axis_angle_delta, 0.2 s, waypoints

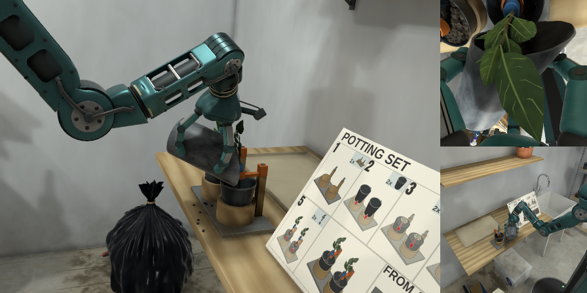R 532 -94 1052, -10 20 -98, -92 -38 2, 102, tips 0 -74 150, 47 27 153, -44 25 153. Base. Camera -69 -717 1367, 68 66 -32, 71 -70 7

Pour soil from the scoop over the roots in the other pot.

position: 0.0 0.0 0.1; rotation: 0.89 -0.46 -0.02 0.2; gripper: 8.7; thumb: 0.0 2.7 0.2; index: -1.3 -0.8 -0.2; middle: 1.0 -0.6 -0.2
base: 0.0 0.0 0.0
